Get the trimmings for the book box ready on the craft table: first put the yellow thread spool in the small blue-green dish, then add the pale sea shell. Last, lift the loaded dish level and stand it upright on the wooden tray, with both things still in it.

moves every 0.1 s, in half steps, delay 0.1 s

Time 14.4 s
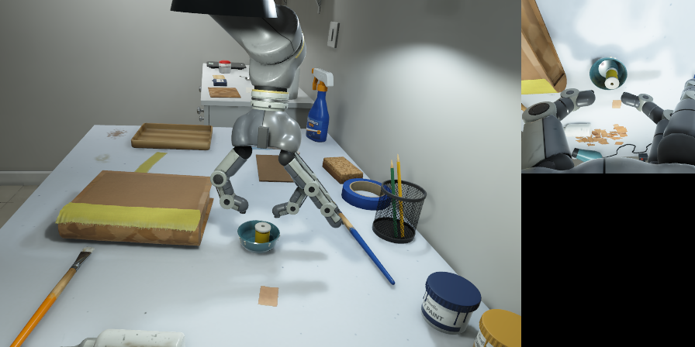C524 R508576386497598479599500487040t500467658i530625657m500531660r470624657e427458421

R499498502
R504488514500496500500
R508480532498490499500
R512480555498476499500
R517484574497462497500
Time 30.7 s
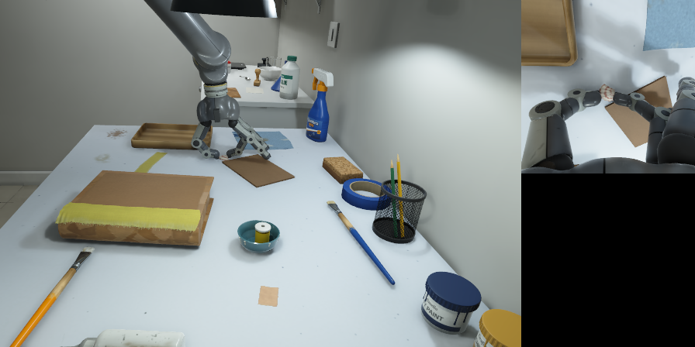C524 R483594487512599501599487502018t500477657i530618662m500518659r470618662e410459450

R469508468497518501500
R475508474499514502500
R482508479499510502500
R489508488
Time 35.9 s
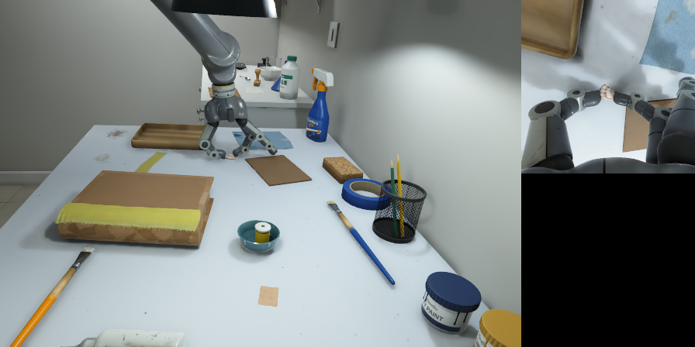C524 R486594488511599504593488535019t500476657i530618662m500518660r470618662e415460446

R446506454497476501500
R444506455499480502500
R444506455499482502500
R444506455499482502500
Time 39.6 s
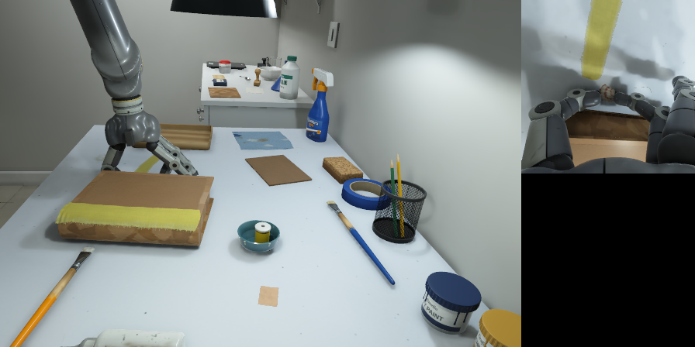C524 R442594439511599502598489516019t500477657i530611667m500519660r470611668e398433426

R461506495500494500500
R460506499499492502500
R462506499497494501500
R461506503
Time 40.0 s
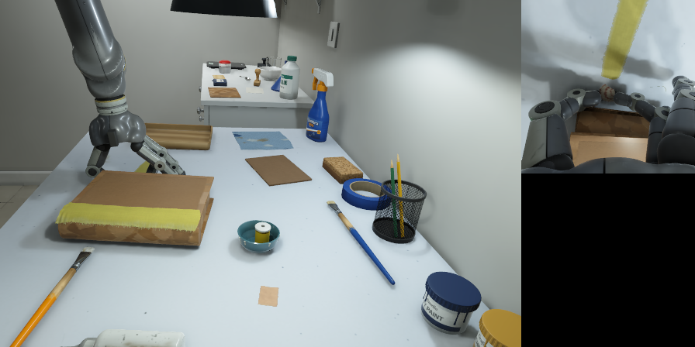C524 R434594438511599503597488519019t500477657i530611667m500519660r470611668e395432426

R459506507500500500500
R463506510500504500500
R463506515499506502500
R462506525499506502500
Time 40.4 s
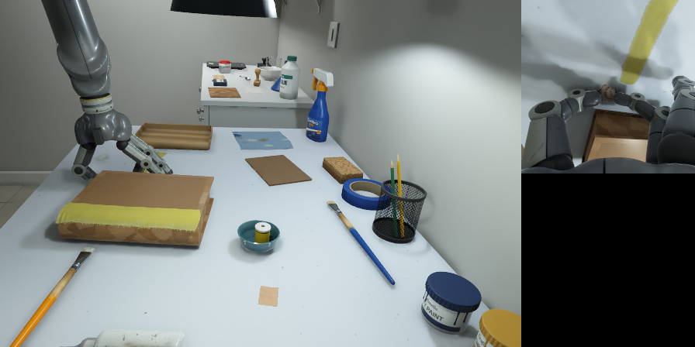C524 R427594439512599502598488519019t500477657i530611667m500519660r470611668e392431427

R461506533500506500500
R460506541
R458506549
R455506550
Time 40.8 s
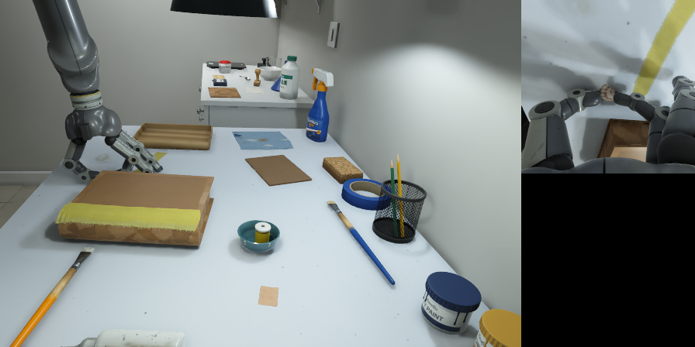C524 R418594447512599502598488515019t500477657i530611667m500519660r470611668e383430435

R454506552
R454506552
R452506553499502502500
R451506551
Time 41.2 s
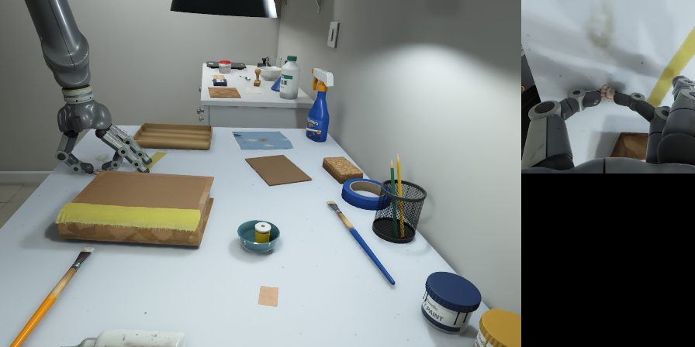C524 R409594458511599501598489515019t500477657i530611667m500519660r470611668e373431443

R447506547500504500500
R445506542500506500500
R446506540500506500500
R448506535
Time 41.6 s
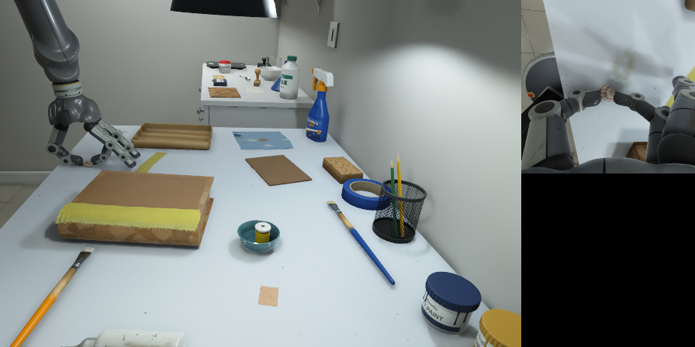C524 R398594468511599501599489511019t500477657i530611667m500519660r470611668e362432448

R452506528500504500500
R457506521
R463506515502502501500
R471506511
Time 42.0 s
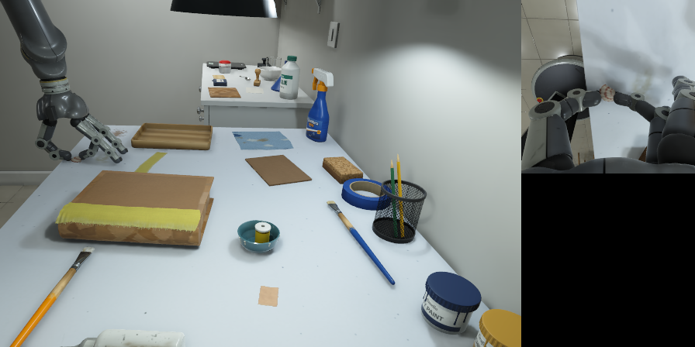C524 R388594473512599501599488508019t500477657i530611667m500519660r470611668e354433449

R478506509499502502500
R485506505
hold
R498506499500500500500
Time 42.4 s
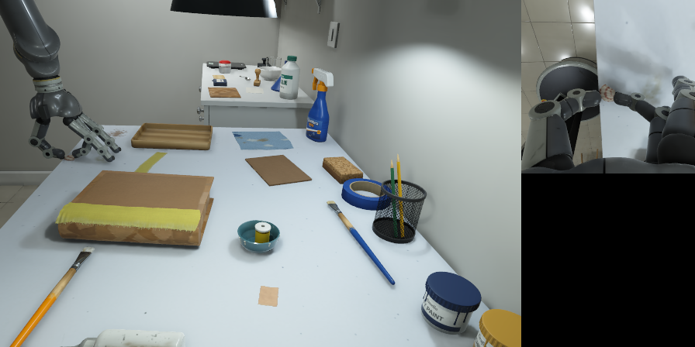C524 R385594475511599501599489507019t500477657i530611667m500519660r470611668e351433450

hold
hold
R494506498
R490506499
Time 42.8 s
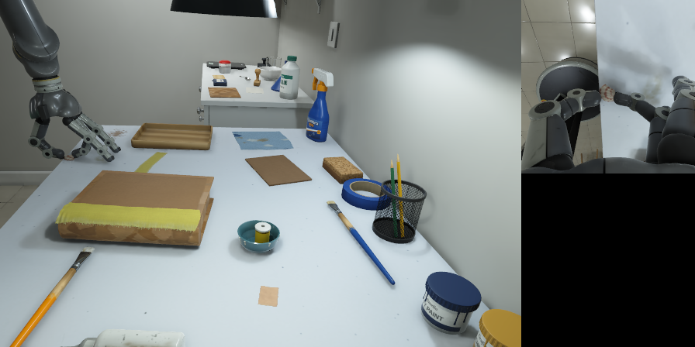C524 R385594475511599501599489507019t500477657i530611667m500519660r470611668e351433450

hold
hold
hold
Rm500498500
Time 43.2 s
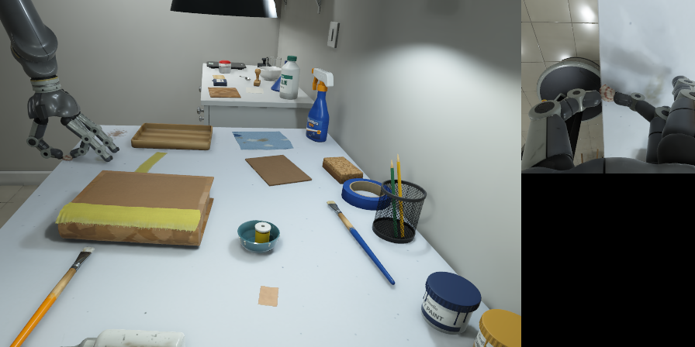C524 R384594474511599501599489507019t500477657i530611667m500519660r470611668e350433450

R498506499501500498500t500501500m500499500
R496506499499500496500t500498500m500501500
R496506499500500494500t500497500m500503500
R498506499501500492500t500495500m500504500
R500504500501500492500t500497500i500504497m500505500r500504497
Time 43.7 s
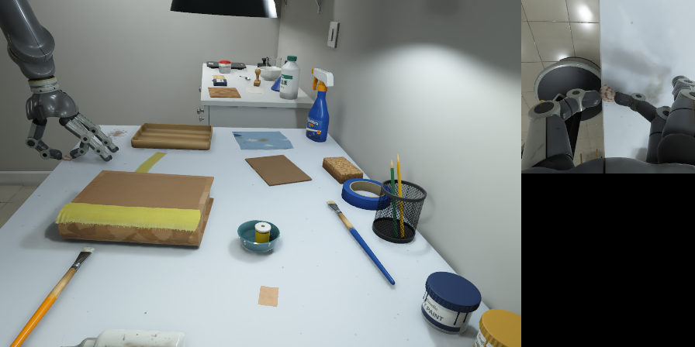C524 R383595474515599501599485507023t500475657i530611667m500521660r470611668e346434451

Ri500508494r500509494
Rt500499501i500510492r500510492
Ri500508493r500508494
Ri500506495r500505496
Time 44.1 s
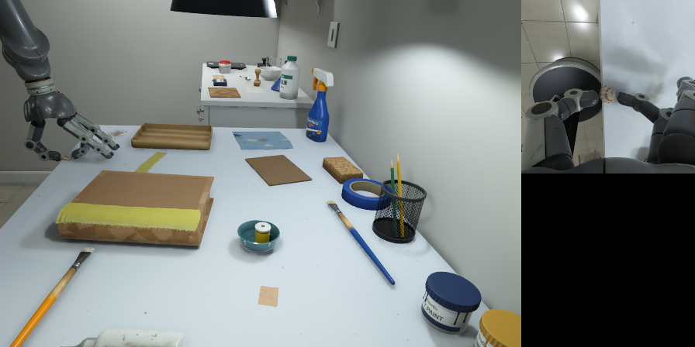C524 R383595474518598501598482507029t500472657i530620661m500525660r470619662e344434451

Rt500505500i500504497m500496500
Rt500506500
Rm500496500
Rt500503500m500496500
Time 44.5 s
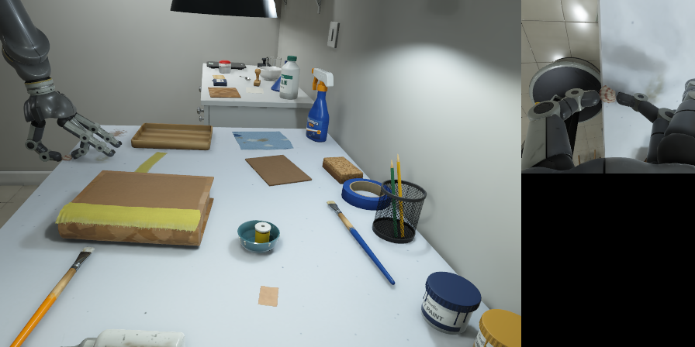C524 R383595474518598501598482507022t500476658i530625657m500522660r470624658e344434451

Rt500499500m500496500
Ri500498502m500498499r500499501
R500500500i500493506r500496504
Rt500502499i500493506m500497499r500494505
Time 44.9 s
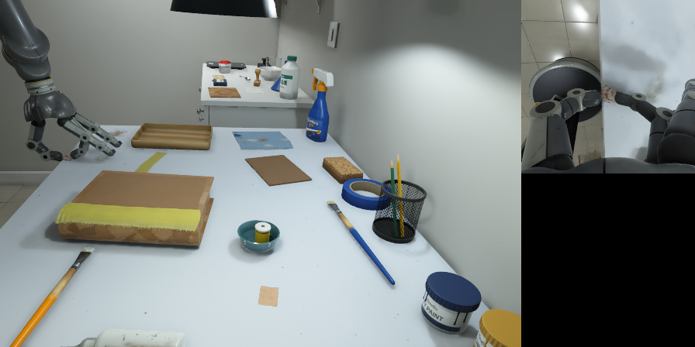C524 R383595474518598501598482507021t500476658i530624658m500520660r470624658e344434451

Ri500493505
Ri500494504r500497502
Ri500494504
R500500500i500496503r500502498
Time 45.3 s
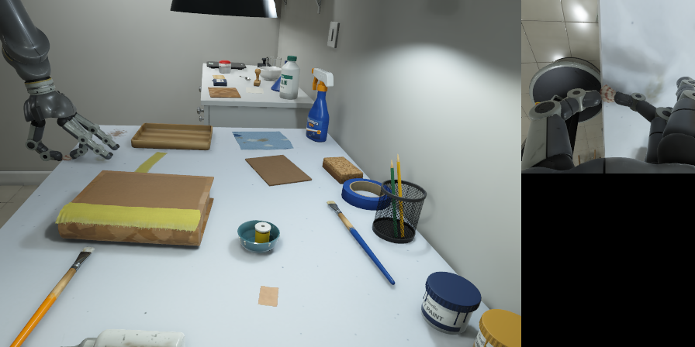C524 R383595474518598501598482507020t500477657i530614665m500520660r470614666e344434451

R500494500
R500488500i500498501
R500486500m500498499
R501482498t500501500
